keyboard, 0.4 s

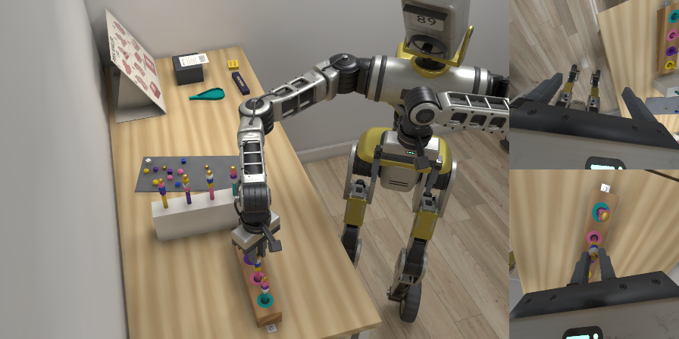R -14 959 697, 0 100 1, -74 1 -67, 19. L 317 774 764, 0 100 0, -96 0 28, 110. Base. Camera 1113, -1 69 72, 100 2 0

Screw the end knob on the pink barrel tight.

R> q49
